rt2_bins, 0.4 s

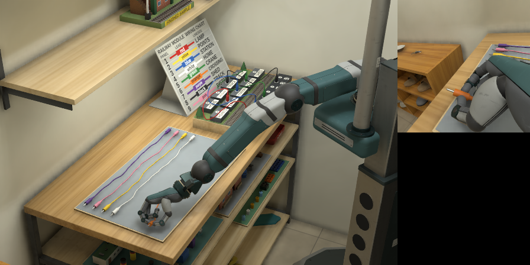R 133 839 847, -46 61 -65, 80 60 0, 1, tips 18 35 106, 19 56 108, 6 45 63. Base. Camera -1200 1541 2102, 71 -47 -52, -55 -84 0

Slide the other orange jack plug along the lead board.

0 127 128 113 128 128 128 254 127 125 130 127 130 130 128 128 129 128 128 128
